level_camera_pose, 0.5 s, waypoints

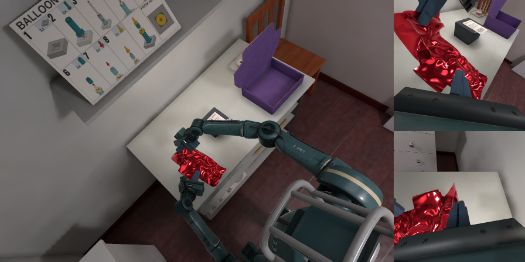R -310 1096 443, -61 78 -15, -66 -39 64, 2. L -229 1152 331, 17 55 82, 98 0 -21, 0. Base. Camera 1247, -18 88 43, 98 20 0
R422774361439578485434461564002 L443788333517555582598500479000 B500500500

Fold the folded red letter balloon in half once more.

R423775362439578485434461564000 L442792341517554582598500479000
